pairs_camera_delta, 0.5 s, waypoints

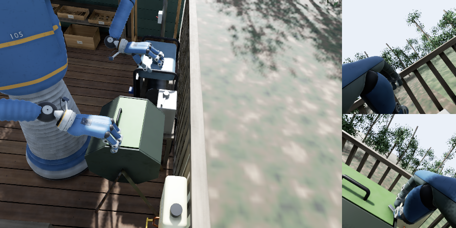R -276 130 1035, 26 64 72, 96 -14 -23, 1, tips 27 62 198, 37 93 200, 8 86 199, -22 85 194. L -108 -311 1435, 57 60 55, -81 30 51, 68, tips 27 -28 198, 42 -121 200, 11 -122 200, -18 -65 106. Camera 1320, 11 -65 -75

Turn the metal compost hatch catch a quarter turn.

R: position x=-1 y=+2 z=-4 rotation rx=+1.7 ry=-5.6 rz=-9.6 grip=-1 thumb thumb_x=-1 thumb_y=+13 thumb_z=-4 index index_x=-1 index_y=-10 index_z=-4 middle middle_x=+0 middle_y=-2 middle_z=-1 ring ring_x=+0 ring_y=+0 ring_z=+0 | L: position x=+0 y=+0 z=+0 grip=-1 thumb thumb_x=+0 thumb_y=+0 thumb_z=+0 index index_x=+0 index_y=+0 index_z=+0 ring ring_x=+0 ring_y=+0 ring_z=+0
